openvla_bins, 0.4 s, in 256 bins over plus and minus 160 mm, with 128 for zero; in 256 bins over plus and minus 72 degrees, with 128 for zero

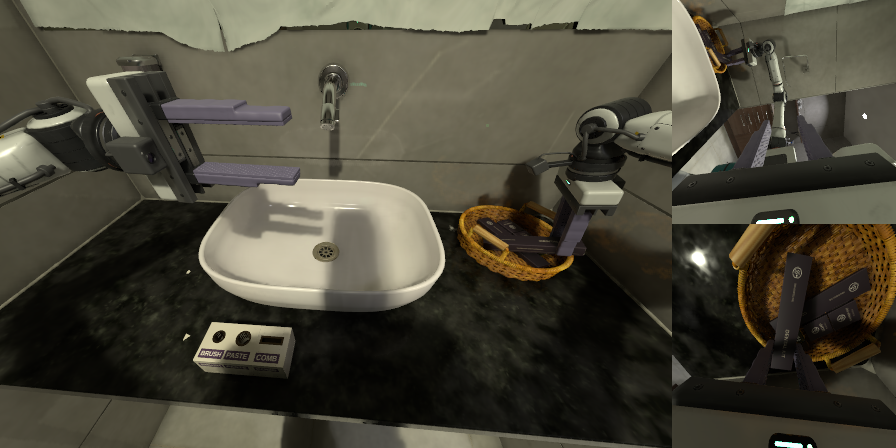R 506 43 504, 23 81 54, 38 -59 71, 37. L -55 -77 227, 98 10 -17, -4 -76 -65, 50. Base. Head -4 40. Camera 1184, 0 -77 -64

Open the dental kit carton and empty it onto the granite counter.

111 92 101 128 130 133 69 136 129 127 128 128 128 100 128 128 128 128 128
